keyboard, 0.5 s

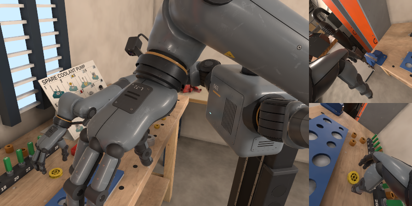R -333 538 650, 0 100 0, -63 0 -78, 66, tips 17 6 124, 27 88 125, 6 88 125, -13 40 67. L -41 216 234, 0 100 0, 65 0 76, 96, tips 17 13 122, 29 -106 123, 6 -107 125, -18 -107 121. Base. Camera 588, 2 41 91, 100 -5 0

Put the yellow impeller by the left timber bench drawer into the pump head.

R> f13 s1 x1 thumb -1 2 0 index 0 -1 0 middle 0 -2 0
